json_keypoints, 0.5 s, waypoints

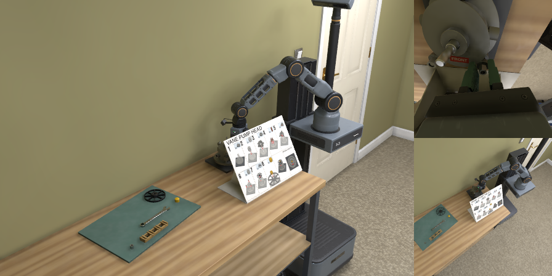R -129 -483 113, 0 0 -100, -35 94 0, 21. Base. Camera 1281 -1856 1097, -70 57 -43, 64 77 -2
{"arm": {"points": [-129.1, -482.0, 233.0, -122.1, -501.9, 113.1, -136.6, -463.3, 112.9]}, "base": [0.0, 0.0, 0.000]}

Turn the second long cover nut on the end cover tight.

{"arm": {"points": [-129.2, -482.0, 232.9, -125.9, -492.1, 112.9, -133.0, -473.1, 112.8]}}
